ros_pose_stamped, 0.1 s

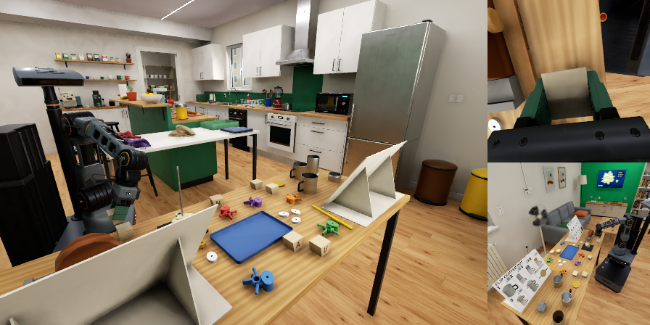R 177 -291 883, -38 -12 -92, -28 96 -1, 45. Base. Camera 314 -1079 1286, 36 88 -32, 92 -38 0
pose: {position: {x: 0.1770, y: -0.2912, z: 0.8826}, orientation: {x: 0.138, y: -0.969, z: 0.033, w: 0.201}}
gripper: {position: 0.0446}
base: {forward: 0.0000, left: 0.0000, turn_left: 0.000}

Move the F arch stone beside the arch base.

pose: {position: {x: 0.1322, y: -0.3090, z: 0.8654}, orientation: {x: 0.140, y: -0.968, z: 0.034, w: 0.205}}
gripper: {position: 0.0330}
base: {forward: 0.0001, left: 0.0000, turn_left: -0.001}
